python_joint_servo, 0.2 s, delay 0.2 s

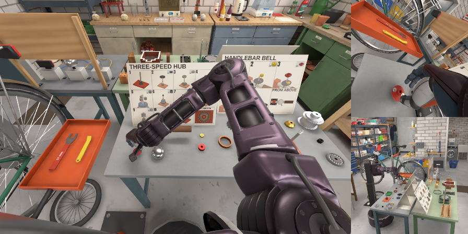R joints 96 33 -124 121 30 -53 93, 463 -28 49, 5 2 -100, 91 42 6, 26, tips 12 19 104, 21 58 105, 4 58 106, -8 36 48, -19 35 45. Torso joints 680. Base. Head -27 47. Camera 123 -38 551, 61 -31 -73, -45 -89 0
arm.servo_j([1.671, 0.569, -2.166, 2.116, 0.517, -0.931, 1.614])
arm.gripper.move(0.026)
arm.move_thumb(0.012, 0.019, 0.104)
arm.move_index(0.021, 0.058, 0.105)
arm.move_middle(0.004, 0.058, 0.106)
arm.move_ring(-0.008, 0.036, 0.048)
arm.move_little(-0.019, 0.035, 0.045)
torso.move(0.680)
base.move(0.000, 0.000, 0.000)
head.move(-0.470, 0.821)

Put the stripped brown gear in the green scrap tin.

arm.servo_j([1.684, 0.683, -2.106, 2.301, 0.358, -1.237, 1.848])
arm.gripper.move(0.029)
arm.move_thumb(0.012, 0.018, 0.104)
arm.move_index(0.020, 0.060, 0.105)
arm.move_middle(0.005, 0.060, 0.106)
arm.move_ring(-0.008, 0.032, 0.054)
arm.move_little(-0.018, 0.034, 0.048)
